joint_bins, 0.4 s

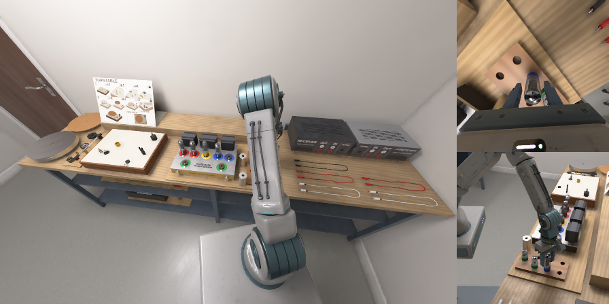R joints -4 42 -31 109 33 39 6, 519 -165 87, 0 0 -100, -80 -61 0, 46. Torso joints 550. Base. Head -10 48. Camera 2 136 760, 66 -11 -74, -17 -99 0

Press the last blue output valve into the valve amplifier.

128 129 128 127 128 128 128 43 128 128 128 128 128 128
